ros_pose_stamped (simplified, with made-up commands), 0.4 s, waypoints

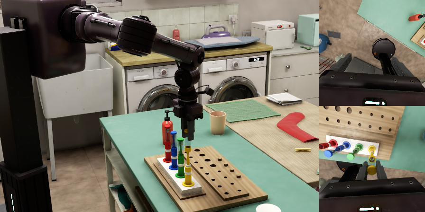R 280 -460 239, 0 0 -100, -19 -98 0, 22. L 368 299 535, 0 0 -100, 0 -100 0, 110. Base. Camera -718 -1385 809, 65 69 -32, 72 -69 -3
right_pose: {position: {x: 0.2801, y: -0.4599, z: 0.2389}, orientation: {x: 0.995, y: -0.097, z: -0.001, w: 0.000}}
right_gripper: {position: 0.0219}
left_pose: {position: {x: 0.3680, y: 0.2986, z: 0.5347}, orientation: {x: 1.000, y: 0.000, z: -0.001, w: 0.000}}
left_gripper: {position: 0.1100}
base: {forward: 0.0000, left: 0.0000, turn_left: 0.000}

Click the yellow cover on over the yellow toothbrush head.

right_pose: {position: {x: 0.2801, y: -0.4599, z: 0.1939}, orientation: {x: 0.995, y: -0.098, z: -0.001, w: 0.000}}
right_gripper: {position: 0.0000}
left_pose: {position: {x: 0.3684, y: 0.2988, z: 0.5349}, orientation: {x: 1.000, y: -0.001, z: 0.000, w: 0.000}}
base: {forward: -0.0001, left: 0.0001, turn_left: 0.000}
